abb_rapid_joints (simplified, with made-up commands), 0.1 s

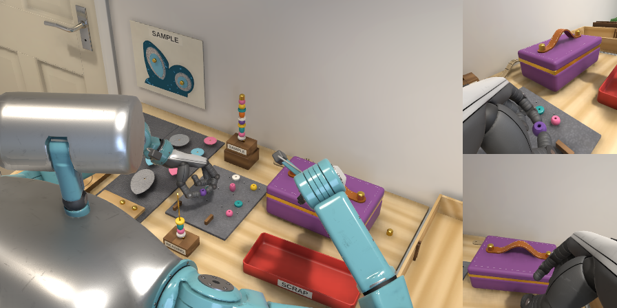R joints 65 58 -33 131 58 -87 86, 513 -216 221, 17 47 -86, 94 -34 0, 13, tips 15 27 124, 16 67 126, 6 44 74. L joints 52 31 -38 99 68 -65 26, 540 68 67, -25 -52 -82, -90 43 0, 6, tips 18 -32 107, 18 -61 108, 6 -44 67. Torso joints 226. Base. Camera -341 -551 1026, 68 41 -61, 52 -85 0
T_ROB_R: MoveAbsJ [65.2,57.9,-33.3,130.8,57.5,-87.2,85.5], v10, fine, tool0;
T_ROB_R: g_MoveTo 13.2;
T_ROB_R: Set_thumb [15.2,27.2,124.3];
T_ROB_R: Set_index [15.5,67.0,125.6];
T_ROB_R: Set_middle [6.3,43.7,73.9];
T_ROB_L: MoveAbsJ [51.8,31.1,-38.3,98.7,68.3,-65.2,25.9], v10, fine, tool0;
T_ROB_L: g_MoveTo 5.8;
T_ROB_L: Set_thumb [18.1,-31.8,106.6];
T_ROB_L: Set_index [17.9,-61.0,108.0];
T_ROB_L: Set_middle [6.5,-44.2,67.2];
Set_torso [226.3];
Set_base [0.0,0.0,0.0];

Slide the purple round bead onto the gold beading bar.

T_ROB_R: g_MoveTo 13.3;
T_ROB_R: Set_thumb [15.4,27.0,124.3];
T_ROB_R: Set_index [15.4,67.0,125.6];
T_ROB_R: Set_middle [6.2,43.8,74.1];
T_ROB_L: MoveAbsJ [50.9,35.4,-36.1,111.2,68.1,-69.4,35.2], v500, fine, tool0;
T_ROB_L: g_MoveTo 2.6;
T_ROB_L: Set_thumb [18.1,-33.1,106.0];
T_ROB_L: Set_index [18.1,-59.2,107.0];
T_ROB_L: Set_middle [6.5,-44.1,68.0];
